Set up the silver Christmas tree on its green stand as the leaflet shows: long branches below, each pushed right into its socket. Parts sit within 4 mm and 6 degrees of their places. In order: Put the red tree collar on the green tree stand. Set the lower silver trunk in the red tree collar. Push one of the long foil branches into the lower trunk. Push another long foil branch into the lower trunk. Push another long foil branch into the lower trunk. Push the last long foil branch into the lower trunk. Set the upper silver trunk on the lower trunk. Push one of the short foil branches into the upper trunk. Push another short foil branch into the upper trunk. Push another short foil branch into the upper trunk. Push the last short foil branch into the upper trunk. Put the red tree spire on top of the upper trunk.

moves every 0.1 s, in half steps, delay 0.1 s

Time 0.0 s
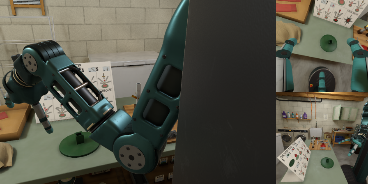C522 R426566385486578560599510510148t500416653i573542653m427542653e502560332

hold
B500500498
B500500492
B500500484
B500500475
R501500502 B500500467
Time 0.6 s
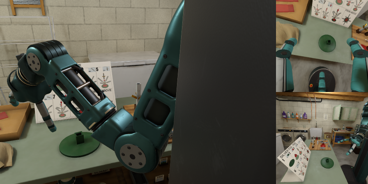C522 R429566388488578561599510507148t500416653i573542653m427542653e503560333

B500500460
R503500501 B500500454
B500500447
B500500441
B500500435
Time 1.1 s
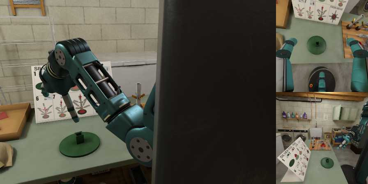C522 R446566405499578562599510490148t500416653i573542653m427542653e508560337

R501500502 B500500431
B500500427
B500500423
B500500420
R502498499 B500500418
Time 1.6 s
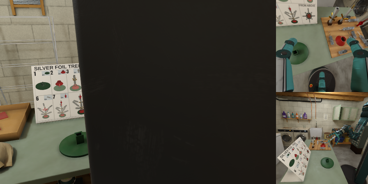C522 R477566424516579560592510463148t500416653i573542653m427542653e518560341

B500500417
B500500417
R500500500 B500500417
B500500418
B500500420
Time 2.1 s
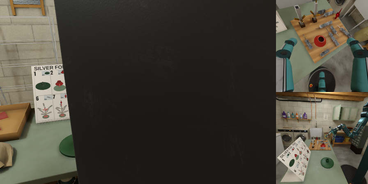C522 R518566435533579552576510436148t500416653i573542653m427542653e531560343

B500500423
B500500427
B500500431
B500500436
B500500442
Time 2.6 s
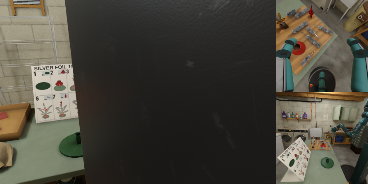C522 R555566433546579541556510418148t500416653i573542653m427542653e543560341

B500500448
R498500501 B500500455
B500500462
B500500469
R497500499 B500500476
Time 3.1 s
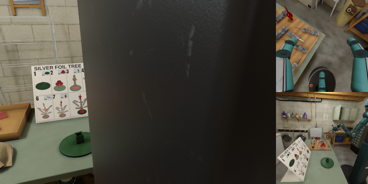C522 R578566427553579532541510409148t500416653i573542653m427542653e551560339

B500500484
R498500501
B501500502
B505500510
B510500520
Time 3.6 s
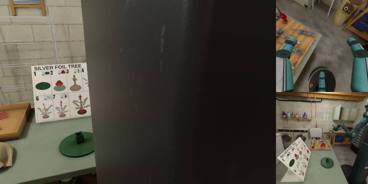C522 R582566425554578530537510408148t500416653i573542653m427542653e552560338

B514500529
R503502501 B518501538
R501502502 B522501546
B525501552
R499500503 B528502558
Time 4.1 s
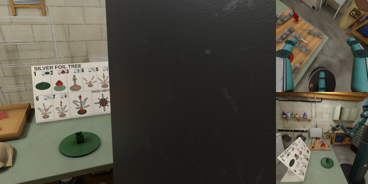C522 R573566435550578537549510414148t500416653i573542653m427542653e555560343

R498500501 B532502565
B535502569
B536502573
B538503578
R498500501 B539503581
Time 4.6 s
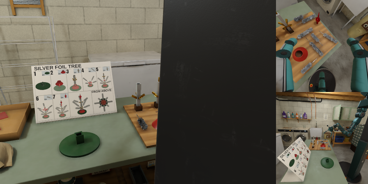C522 R553566451538579549570510429148t500416653i573542653m427542653e559560357

B540503581
B540503581
B539503580
B539503579
B537503576
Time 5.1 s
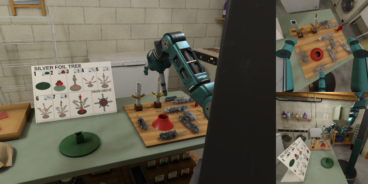C522 R525566461522579558588510454148t500416653i573542653m427542653e560560374

B535503572
B533503567
B531502560
B527502554
R502500499 B524502548
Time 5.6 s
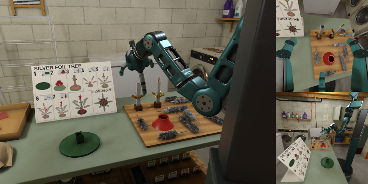C522 R500566464506578562597510478148t500416653i573542653m427542653e556560388

B520502541
B516501531
R500498500 B512501523
B508501516
R503498501
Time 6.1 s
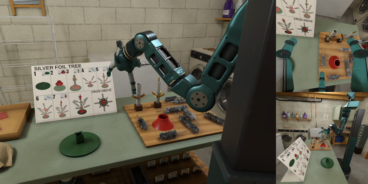C522 R487566463498578562599510491148t500416653i573542653m427542653e552560396

hold
R501500497
hold
hold
hold
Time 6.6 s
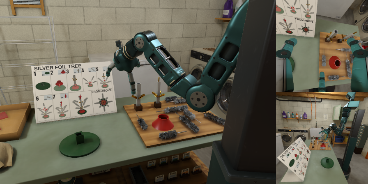C522 R487566462498578562599510491148t500416653i573542653m427542653e552560396

hold
hold
hold
R513508498491498504500t500505500i496498500m504498500 B500500500
R530518498481496507500t500510500i491495500m509495500
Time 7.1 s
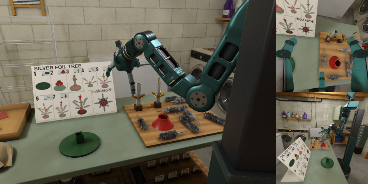C522 R487566462497579561599510492148t500416653i573542653m427542653e552560396

R555532502470494511500t500511500i490494500m510494500
R573546503460490513500t500509500i491495500m509495500
R585554504462490510500t500506500i491495500m509495500
R589558507470490506500t500505500i491495500m509495500
R585562509478490500500t500505500i491495500m509495500
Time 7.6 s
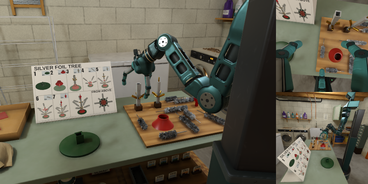C522 R505578462486593535598517495118t500431653i557533653m443533653e563562397

R581564511481490494500t500507500i491495500m509495500
R581566509477486485500t500508500i492495500m508495500
R575568507472482480500t500508500i496498500m504498500
R561566505472482480500t500508500i497498500m503498500
R546560502473486482500t500499500i495497500m505497500
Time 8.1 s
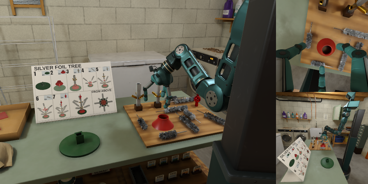C522 R526596464493599512600507505094t500442653i547527653m453527653e569563399

R525544501482490487500t500511499i480488496m520488496
R511528499492496493500t500501500i500500499m500500499
R504514498i504503500m496503500
R502504499500500500500t500499500i510506501m490506501
hold
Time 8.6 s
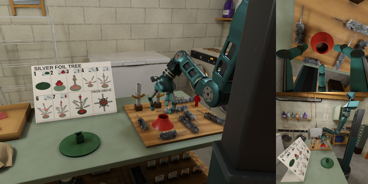C522 R532605464500600500599500511084t500446653i542524652m458524652e569561404

hold
R498520501t500502500i497498500m503498500
R498542501t500508500i492495500m508495500
R500548500t500512500i490494500m510494500
R500544500t500508500i499499500m501499500
